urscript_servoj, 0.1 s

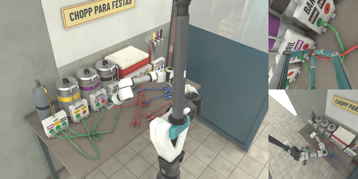R joints 85 40 -84 113 -140 80 75, 658 -77 855, 69 1 -72, -72 -1 -69, 14, tips 0 -19 199, 9 4 198, -10 5 198. Torso joints 268. Base. Camera -387 685 1973, 56 -56 -61, -70 -71 1
servoj([1.4886, 0.6934, -1.4585, 1.9747, -2.4495, 1.3906, 1.3082])
rq_move(234)
set_thumb([0.000, -0.019, 0.199])
set_index([0.009, 0.004, 0.198])
set_middle([-0.010, 0.005, 0.198])
set_torso([0.268])
set_base([0.000, 0.000, 0.0000])

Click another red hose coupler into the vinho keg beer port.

servoj([1.4857, 0.6935, -1.4572, 1.9553, -2.4502, 1.3810, 1.3023])
rq_move(255)
set_index([0.000, 0.004, 0.195])
set_middle([-0.001, 0.002, 0.195])
